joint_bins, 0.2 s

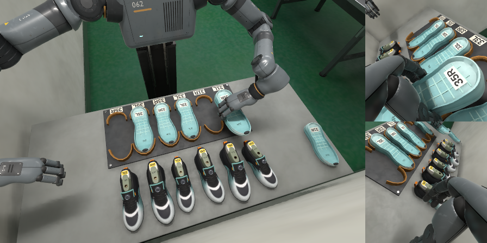R joints 34 80 -33 63 -67 91 82, 514 -464 234, -1 -14 -99, 9 99 -14, 73, tips 17 2 123, 28 91 125, 6 91 125, -17 91 121. L joints 1 54 -9 125 87 -85 -50, 399 217 131, -9 0 -100, -2 100 0, 63, tips 17 -8 124, 27 -87 125, 6 -87 124, -16 -90 121. Torso joints 737. Base. Camera 755 -109 796, -47 15 -87, 29 96 1

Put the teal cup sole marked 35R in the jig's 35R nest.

128 128 128 129 128 128 128 193 128 128 128 128 128 128 128 128 128 128 128 128 148 118 105 133 114 132 150 128 128 128 128 128 128 128 128 128 128 128 127 128 128 128 128 128
